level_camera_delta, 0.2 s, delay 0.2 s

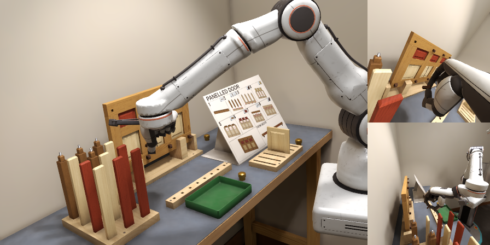R -150 422 1111, -13 91 40, 4 -40 92, 0, tips 25 52 154, 26 81 156, 9 64 89, -14 61 80, -31 59 72. Base. Camera 610, -3 30 95, 99 11 0

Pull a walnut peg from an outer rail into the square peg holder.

R553564483504458440500t500506497i501494497m500500500r500500500l501499501
